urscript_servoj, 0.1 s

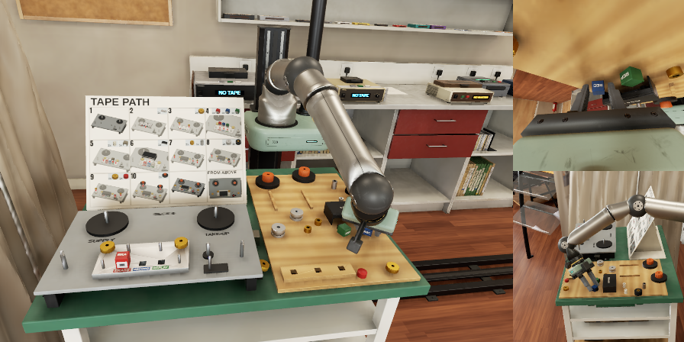R joints 7 73 22 51 5 89 41, 623 112 28, -51 39 -77, -60 -80 0, 35. Torso joints 577. Base. Camera 1234 -292 509, -88 17 -45, 16 99 5
servoj([0.1187, 1.2662, 0.3767, 0.8854, 0.0953, 1.5523, 0.7142])
rq_move(174)
set_torso([0.577])
set_base([0.000, 0.000, 0.0000])

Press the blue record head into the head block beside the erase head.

rq_move(232)
set_base([0.000, 0.000, 0.0001])
